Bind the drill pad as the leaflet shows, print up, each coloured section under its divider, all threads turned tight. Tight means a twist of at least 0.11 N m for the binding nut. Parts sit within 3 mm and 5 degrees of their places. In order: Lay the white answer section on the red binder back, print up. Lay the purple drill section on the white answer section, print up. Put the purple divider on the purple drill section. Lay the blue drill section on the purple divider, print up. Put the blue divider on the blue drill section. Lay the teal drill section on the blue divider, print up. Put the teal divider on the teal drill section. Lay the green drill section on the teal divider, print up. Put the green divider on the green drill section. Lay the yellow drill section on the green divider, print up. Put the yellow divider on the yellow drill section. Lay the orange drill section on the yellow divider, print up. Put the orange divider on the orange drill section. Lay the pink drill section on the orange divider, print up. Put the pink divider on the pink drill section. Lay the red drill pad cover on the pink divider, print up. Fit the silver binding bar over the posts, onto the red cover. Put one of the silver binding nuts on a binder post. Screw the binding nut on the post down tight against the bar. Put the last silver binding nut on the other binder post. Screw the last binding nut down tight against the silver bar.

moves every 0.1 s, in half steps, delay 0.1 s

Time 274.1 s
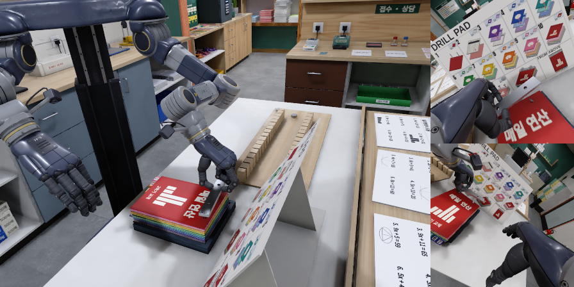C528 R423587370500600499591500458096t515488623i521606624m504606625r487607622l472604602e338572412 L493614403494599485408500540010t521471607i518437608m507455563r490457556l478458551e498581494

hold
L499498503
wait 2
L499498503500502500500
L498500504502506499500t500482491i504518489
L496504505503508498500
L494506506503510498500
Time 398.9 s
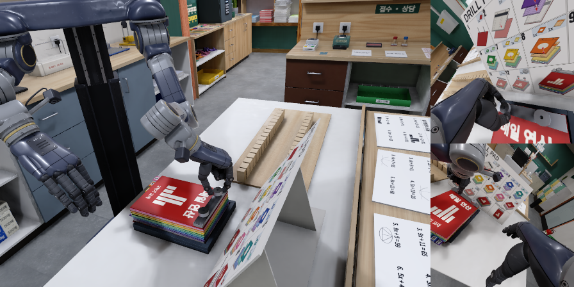C528 R423587370500600499591500458096t515488623i521606624m504606625r487607622l472604602e338572412 L493616407500600501401500487010t516473624i515438625m507456570r490460562l479461556e466597477

L499498503497600499500m500500497r500500497l500500498
L499498503499602498500
L499500503500604500500t500481494m500500497r500499497l500499498
L499500503500604500500
L499500503500604500500
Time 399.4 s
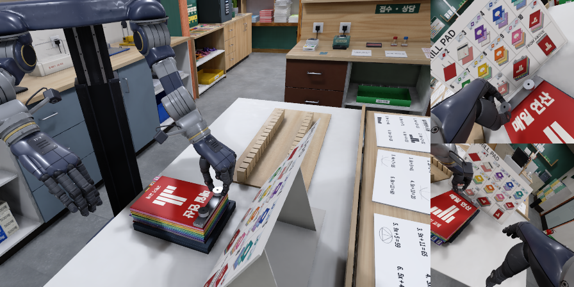C528 R423587370500600499591500458096t515488623i521606624m504606625r487607622l472604602e338572412 L493616407500600501431500572010t517472624i515437626m507456565r490459558l479460553e469605494

L499500503500604500500t499482494i504521492m500499498r499499499l500499499e537492523
L500498504498602501500
L500498504499602503500
L500500504501604502500r500498499l500499499
L499498505501604502500
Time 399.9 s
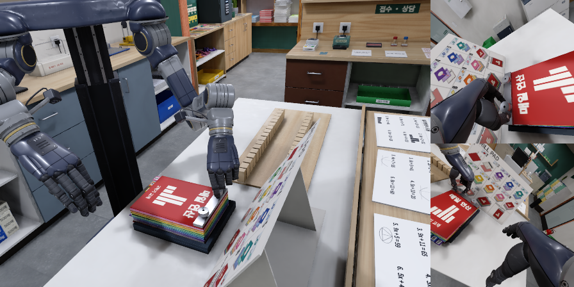C528 R423587370500600499591500458096t515488623i521606624m504606625r487607622l472604602e338572412 L493616406501600500520500598010t516471624i516437626m507455563r490458556l478459552e480599495

L499498505501604502500
L500498504501604502500
L500498504501600502500
L501498506503596501500
L501496506503566501500
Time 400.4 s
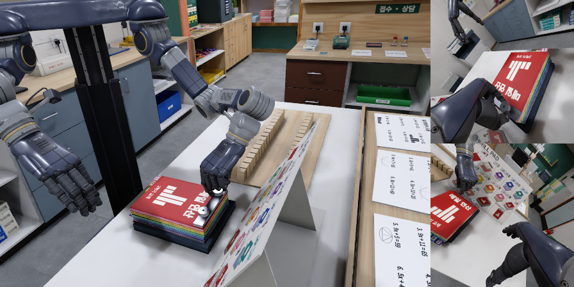C528 R423587370500600499591500458096t515488623i521606624m504606625r487607622l472604602e338572412 L493616407500600499592500540010t515471624i516436626m507455563r490457556l478458551e490581480

L500496504500528500500
L500496504500506500500
hold
Lt501485496i502520493
Lt501493498i501509497
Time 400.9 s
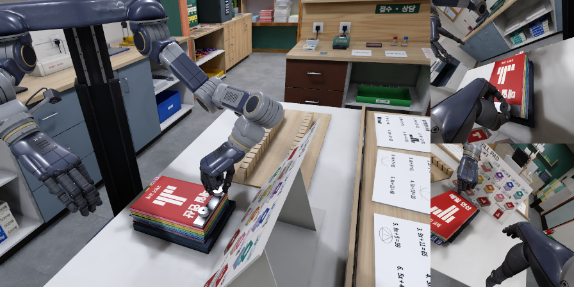C528 R423587370500600499591500458096t515488623i521606624m504606625r487607622l472604602e338572412 L493616407500600499598500519010t515471624i516436626m507455563r490457556l478458551e491578477

L502496503502494499500t501500500i501500500
L502498503502478499500t500502500i501498500
L500498504502458499500t500503500i500498500
L500500504500432500500t500504500i500498500
L499500503500410500500t500502500i500498500
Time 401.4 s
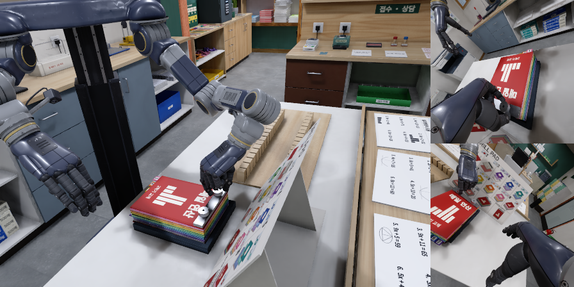C528 R423587370500600499591500459096t515488623i521606624m504606625r487607622l472604602e338572412 L493616407501600500587499548015t515474624i516432626m507455563r490457556l478458551e489585484

L499500503501398502500e468566560
L498498501498396501500i500500499
L498498501498396501500
L498498501500398500500
L497498499500398500500i500499500m500500501
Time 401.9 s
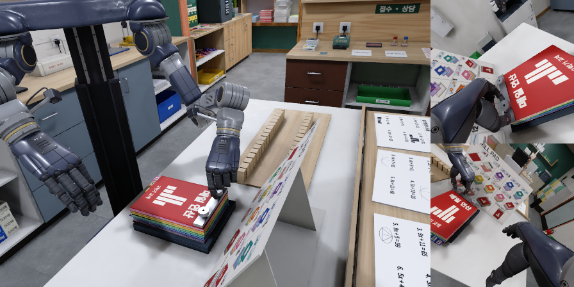C528 R423587370500600499591500458096t515488623i521606624m504606625r487607622l472604602e338572412 L493616407500600500510500600017t515475624i516431625m507455563r490457556l478458551e478601497

L497498499500396500500m500501502r500501502l500501501
L497500502500396500500m500501506r500502504l501502503
L497500502502396499500i499500500m500500506r500504505l501502506
L498500501502396499500t500501501m499500506r500502506l500501503
L498500501502396499500m499500505r500500504l500500502e493478441
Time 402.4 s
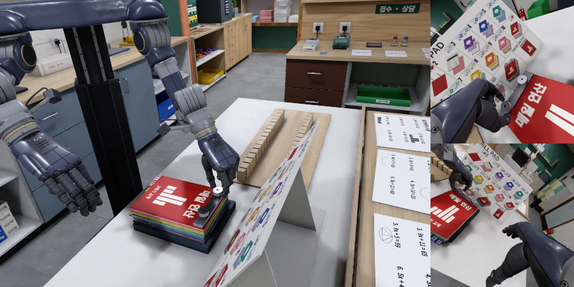C528 R423587370500600499591500458096t515488623i521606624m504606625r487607622l472604602e338572412 L493616407499600500423500564017t514475624i515430625m507456570r490460561l478460556e468604492

L498500501502396499500i500501500m500501503r500499503l500500502
L498498501502396499500m500500502r500500502
L496498500503410501500m500500502r500500502
L497498502503430501500r500500502l500500501
L499498503500442500500
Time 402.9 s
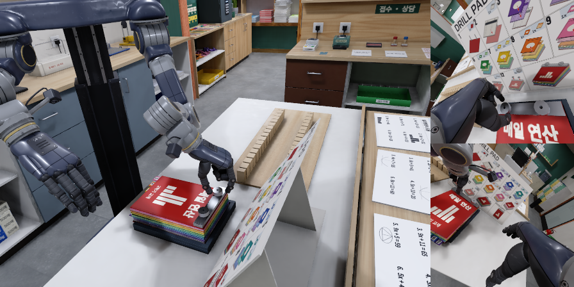C528 R423587370500600499591500458096t515488623i521606624m504606625r487607622l472604602e338572412 L493616407500600500401500484017t514476625i515430625m506457574r490460565l478460558e465596475

L499498503500454500500l501500501e476476459
L498498501501476502500
hold
L499498503500500500500l500501501
hold
Lt501493500i500505500
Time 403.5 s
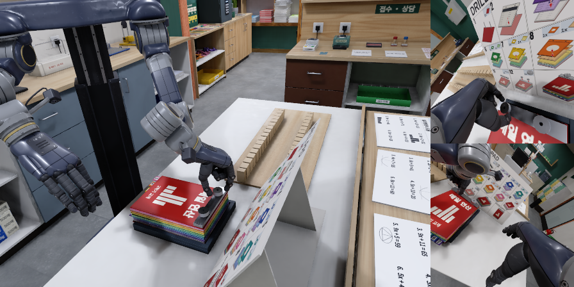C528 R423587370500600499591500458096t515488623i521606624m504606625r487607622l472604602e338572412 L493616407500600500407500463017t514476625i515431625m506457574r490460566l479461559e462593470

hold
Lt501498500i500505500
Li500505500
Lt500495499i500502500
Lt501487497i501509497m500500498r500500498l500500499
Lt502479494i502515495m500500497r500500497l501500497
Lt503475492i503519493m500500497
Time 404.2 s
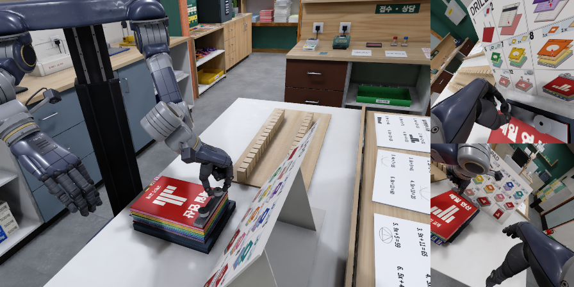C528 R423587370500600499591500458096t515488623i521606624m504606625r487607622l472604602e338572412 L493616407500600500407500463011t515473625i515437625m506457573r490460565l478461559e462593470

L501498502500508500500m500500497r500500497l501499497
L501498502500530500500t502477493m500500497r500500497
L503498501499558498500m500500497r500500497l501499498
L501498502499582498500m500500497r500500497l500500498
L501500502500598500500
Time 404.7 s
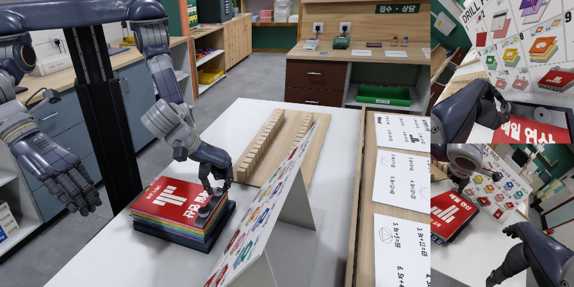C528 R423587370500600499591499458096t515488623i521606624m504606625r487607622l472604602e338572412 L493616407500600500400500493010t514472625i515437625m506456569r490460561l479460555e463599478

L500500500500604500500t503478493m500500497r500499497l500500498
L500498500500606500500
L498498501500606500500m500500497r500499498l500499498
L498500501497604499500
L497500502497604499500m500499498r499499499l500499499
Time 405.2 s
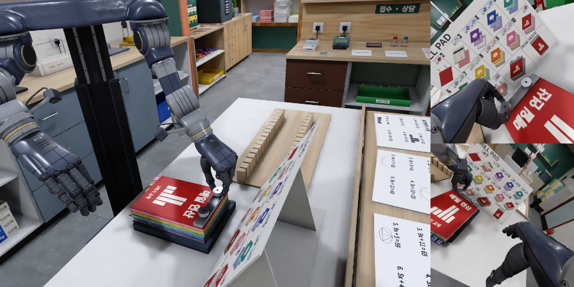C528 R423587370500600499591500458096t515488623i521606624m504606625r487607622l472604602e338572412 L493616407500600501438499579009t514471625i515437625m507456564r490459557l479459552e467606494

L498498504500604500500
L497498502500606500500
L497500502500606500500r500499499
L498498504500606500500
L496498505501606502500
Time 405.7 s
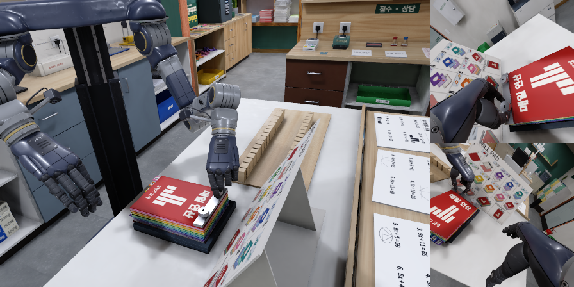C528 R423587370500600499591500458096t515488623i521606624m504606625r487607622l472604602e338572412 L493616407501600500531500595009t514470624i515436625m507455563r490458556l478459551e479599492

L496498505501604502500
L496498505500602500500
L496498505500600500500
L497498506503582501500
L497498506503544501500
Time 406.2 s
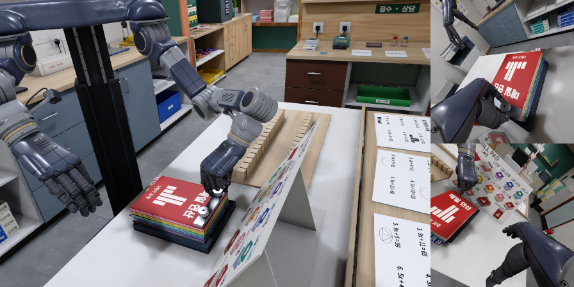C528 R423587370500600499591500458096t515488623i521606624m504606625r487607622l472604602e338572412 L493616406500600499595500531009t514470624i515436625m507455563r490457556l478459551e489580477

hold
hold
L498498504500500500500
Lt505481494l500499500
hold
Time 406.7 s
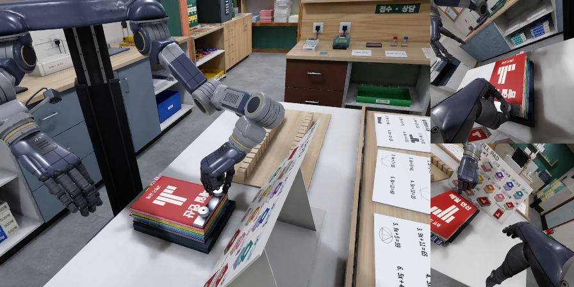C528 R423587370500600499591500458096t515488623i521606624m504606625r487607622l472604602e338572412 L493616406499600499598501520009t514470624i515436625m507455563r490457556l478459551e489578476

hold
L499498503500500500500
hold
L498498504i503521493
hold
hold
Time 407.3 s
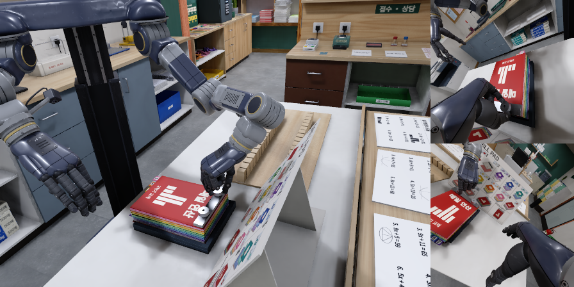C528 R423587370500600499591500458096t515488623i521606624m504606625r487607622l472604602e338572412 L493616406498600499598502520009t515470624i515436625m507455563r490457556l478458551e489578476

L499498505502498499500t502489497i502512496
L497498506502492496500t500499500i500501500
L497498506501474497500t500501500i500499500
L499498505500450500500t501502500i500498500
L500500504500424500500t501503500i500497500
L499500503500406500500t501503500i500497500
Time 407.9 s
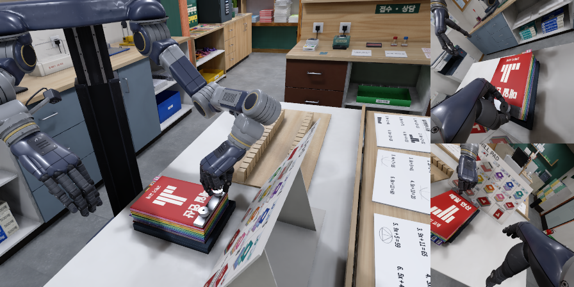C528 R423587370500600499591500458096t515488623i521606624m504606625r487607622l472604602e338572412 L493616407500600500589500545013t514473625i515433626m507455563r490457556l478458551e486588483

L498500501500398500500t500503500i500497500
L500498500500396500500
L498498501500396500500t500501500i500500499m500501505r500500503l501502503
L498498501500396500500i500501500m500500506r500501504l500501503
L498498501500396500500m500500506r500502507l500501504
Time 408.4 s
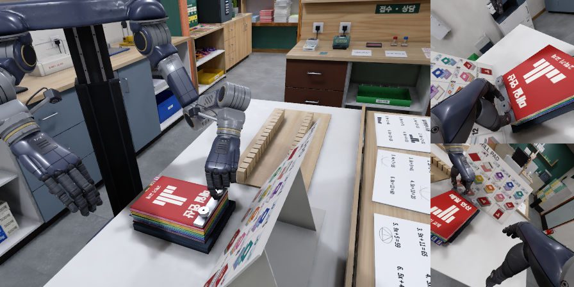C528 R423587370500600499591500458096t515488623i521606624m504606625r487607622l472604602e338572412 L493616407500600500514500599017t514476625i515430625m507456566r490457558l478459553e473603495

L497500499500398500500m500500503l500501502
L497500499500398500500m500500502r500500503l501502504
L497500499500396500500m500500502r500500502
L498500501502396499500m500500502r500500502e488486456
L498500501502396499500m500500502l500500502
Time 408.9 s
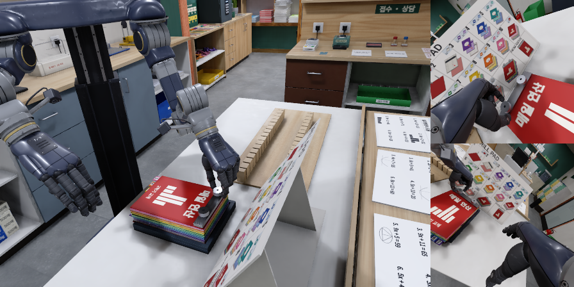C528 R423587370500600499591500458096t515488623i521606624m504606625r487607622l472604602e338572412 L493616407499600499426500567018t514476625i515430626m507456571r490459564l479461558e465605490

L498498501502396499500m500500502r500501501
L498498501502396499500m500500502
L497498502503400501500
L497498502503410501500t501500500
L497498502502446499500
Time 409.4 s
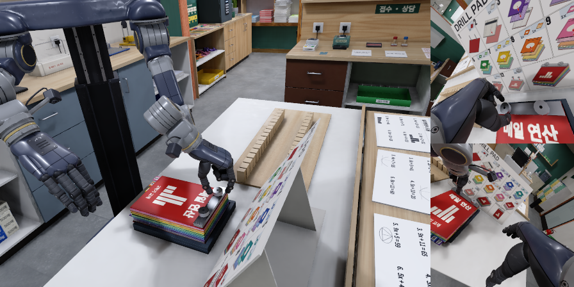C528 R423587370500600499591500458096t515488623i521606624m504606625r487607622l472604602e338572412 L493616407500600499402500479017t514476625i515430626m507456573r490460566l478461559e460595472

L497498502502482499500
hold
hold
Lt500495500i500506500
Lt500494500
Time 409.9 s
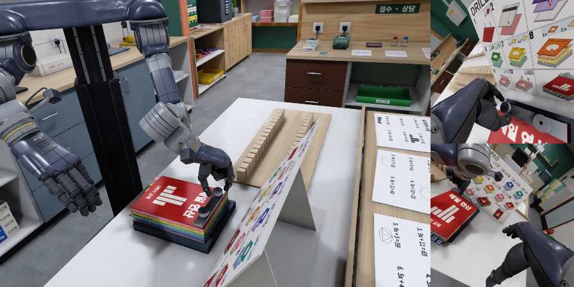C528 R423587370500600499591500458096t515488623i521606624m504606625r487607622l472604602e338572412 L493616407500600500407501463017t515476625i515431626m507456573r490460566l478461559e460593470

Lt500494500i501507500
Lt500500499i501507500
Lt500492498i501509498
Lt501484495i502515494m500500497r500500497l501499498
L499500503500504500500t502477493i503520492
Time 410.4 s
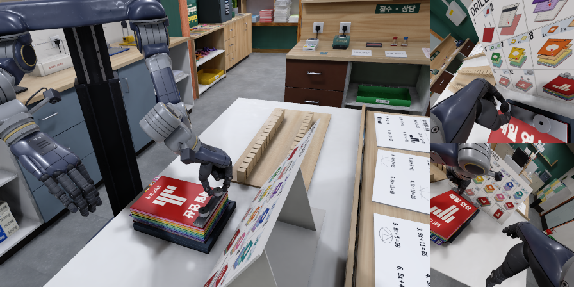C528 R423587370500600499591500458096t515488623i521606624m504606625r487607622l472604602e338572412 L493616407500600500407501464011t515473624i515437626m507456573r490460565l479461559e460593470

L499498503500524500500t502478493m500500497r500500497l501499497
L501498502498548501500m500500497r500500497
L502498503498574501500m500500497l500500498e521536555
L502498503500594500500m500500497r500500497l500500498
L502498503500604500500
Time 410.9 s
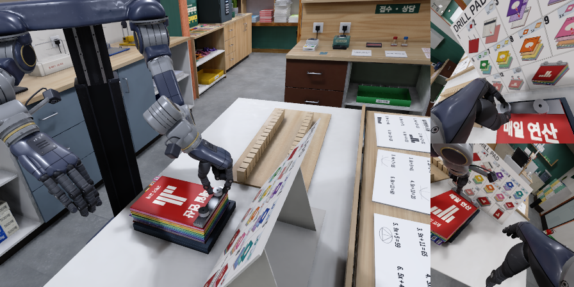C528 R423587370500600499591499458096t515488623i521606624m504606625r487607622l472604602e338572412 L493616407500600500401500516010t516472624i515437625m507456568r490460560l479460555e463601481

L501498502500604500500m500500497r500499497l500499498
L499498503499604498500
L500498504499604498500m500500497r500499498l500499498
L500498504498604501500
L499498503498604501500
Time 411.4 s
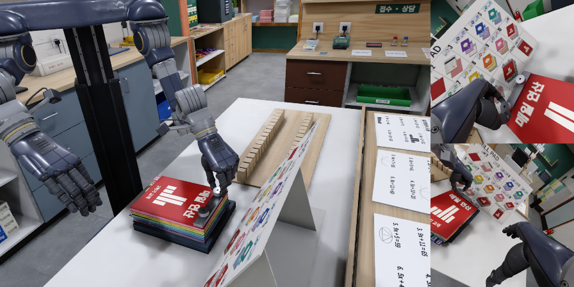C528 R423587370500600499591500458096t515488623i521606624m504606625r487607622l472604602e338572412 L493616407500600501458500591009t517471624i515436626m507456564r490459557l478459552e467606495

L499498503500606500500t500481494i504521492m499499499r500499499l500499499e550478503
L500498504501606502500
L500498504501604502500
L500498504501604502500r499499499
L500498504501606502500
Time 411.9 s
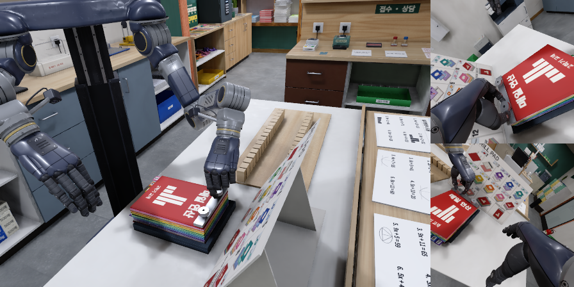C528 R423587370500600499591500458096t515488623i521606624m504606625r487607622l472604602e338572412 L493616407501600500552499585010t516470624i516436626m506455563r490458556l478458551e481597491

L499498505501606502500
L499498505501600502500
L500498504501590502500
L500496504501556502500
hold
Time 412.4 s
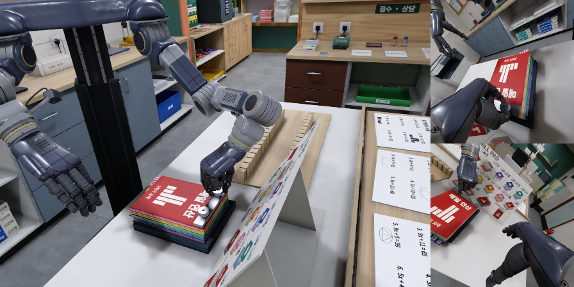C528 R423587370500600499591500458096t515488623i521606624m504606625r487607622l472604602e338572412 L493616407500600499598500521009t515470624i516436626m506455563r490458556l478458551e489579476

hold
hold
Lt501491498i501511497
L500498504502492499500t501500500i500501500
L500498504502472499500t500501500i500499500
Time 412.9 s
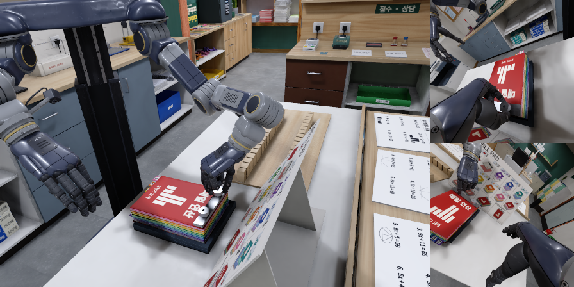C528 R423587370500600499591500458096t515488623i521606624m504606625r487607622l472604602e338572412 L493616407500600499598500522011t515471624i516435626m506455563r490458556l478458551e489579477

L500498504503450501500t500503500i500498500
L500500504501424502500t500504500i500497500
L499500503500406500500
L499498503500398500500
L498498501500396500500i500499499
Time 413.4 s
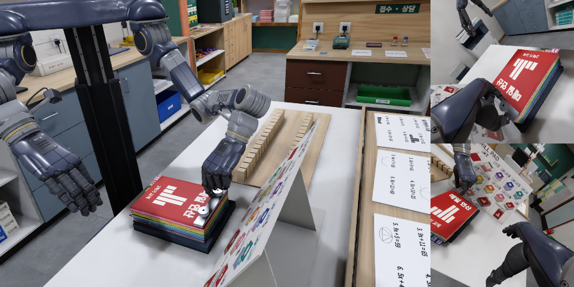C528 R423587370500600499591500459096t515488623i521606624m504606625r487607622l472604602e338572412 L493616407500600501559500581017t514475624i516430626m506455563r490458556l478458551e482595490

L498498501500396500500
L498498501500396500500m500500501r500500501
L497498499500396500500i499500500m500501505r500502503l500501501
L497498499499398498500m500502507r500502506l501503504
L497500502499398498500m500501507r500501504l501503505
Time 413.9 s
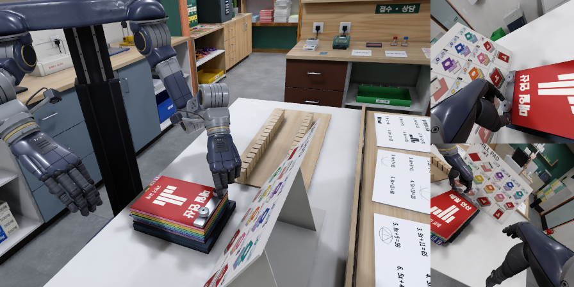C528 R423587370500600499591500458096t515488623i521606624m504606625r487607622l472604602e339572412 L494616407500600500466500594017t514475624i515430625m506456568r490459559l478459553e469605495

L497500502500396500500i500501500m500500502r500500503l501501505e481496472
L498500501500396500500m500500502r500500502l500500504
L500498500502396499500m500500502r500500502l500500502
L497500499503396501500r500500502l500500502
L496498500503396501500m500500502r500500502
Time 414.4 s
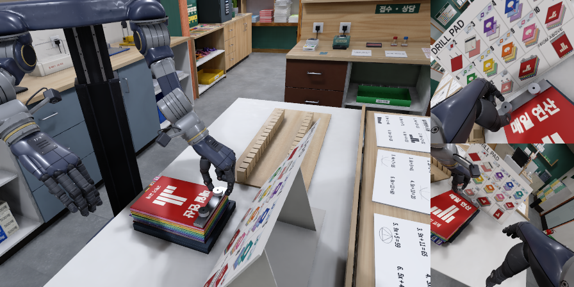C528 R423587370500600499591500458096t515488623i521606624m504606625r487607622l472604602e338572412 L494616407499600499403500525017t514476624i515430625m506457572r490460563l478461559e464602484

L497498502503400501500t501500500m500500502r500500502
L497498502502410499500m500499502r500500502
L497498502502446499500
L498498504503482501500
hold
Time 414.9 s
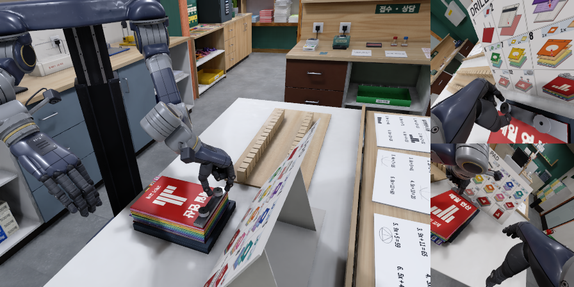C528 R423587370500600499591500458096t515488623i521606624m504606625r487607622l472604602e338572412 L493616407500600500407500463018t515476624i515430625m506456574r490460566l478461560e460594470

L499498503500500500500
hold
hold
Lt500496500i500504500
Lt500495500i500505500
Lt500499500i500505500
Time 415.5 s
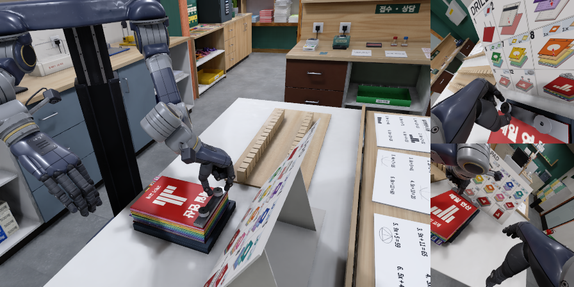C528 R423587370500600499591500458096t515488623i521606624m504606625r487607622l472604602e338572412 L493616407500600500407500463015t515474625i515433626m506456574r490460566l478461560e460594470

Lt500501500i500505500
Li500505500
Li500506500
Lt500494499i500505499
Lt501486497i502511496m500500497r500500498l501500498
L498500501t502479494i503518493r500500497
Lt502479494i503518493m500500497l501500497
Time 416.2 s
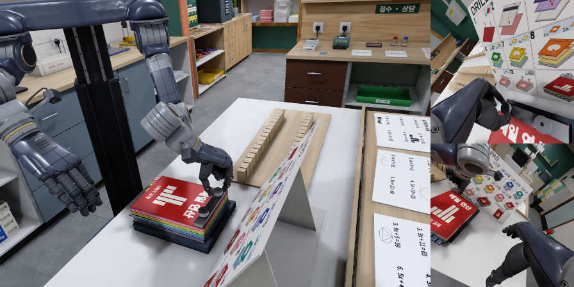C528 R423587370500600499591500458096t515488623i521606624m504606625r487607622l472604602e338572412 L493616407500600500407500463011t515474624i516439625m506456572r490460564l479460558e461594470

L498498501500504500500t502479494i503519493m500500497r500500497
L499498503500526500500m500500497r500500497l501500498
L501498502500552500500m500500497l501500498e518524538
L501500502500580500500m500500497r500500497l500500498
L500500500500602500500
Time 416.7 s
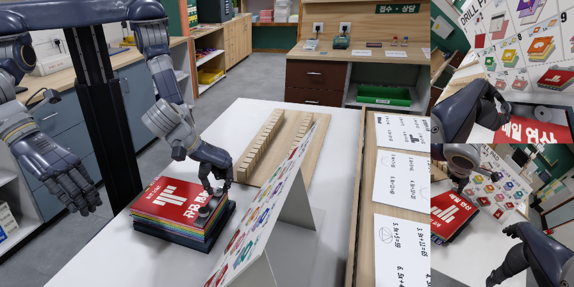C528 R423587370500600499591500458096t515488623i521606624m504606625r487607622l472604602e338572412 L493616407500600500400500499011t515473624i515439625m506456568r490460560l479460555e463599478

L498500501500610500500m500500497r500499497l500500498
L499500503500612500500
L498500504500612500500m500500497r500499498l500499498
L498500504500612500500
L498500504500612500500
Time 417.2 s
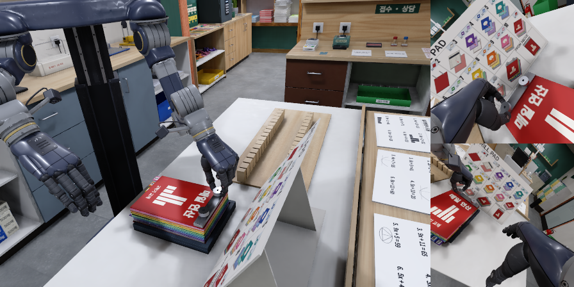C528 R423587370500600499591500458096t515488623i521606624m504606625r487607622l472604602e338572412 L493616407500600501449500586010t516472624i515437626m506456564r490459557l478460552e467606494

L498500504501614502500t500482494i504521492m500499499r500499499l500499499
L498500504501614502500e559468493
L499500505501612502500
L499500505501612502500t501482495r499499499
L499500505501612502500
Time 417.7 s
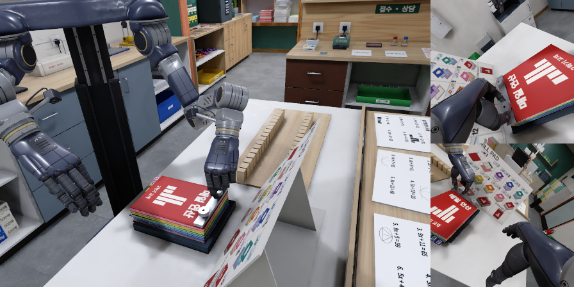C528 R423587370500600499591500458096t515488623i521606624m504606625r487607622l472604602e338572412 L493616407501600500550499587010t515471624i516437626m506455563r490458556l478459551e481597491

L499498505501608502500
L501498506501598502500
L501498506503560501500
L501498506503522501500
hold
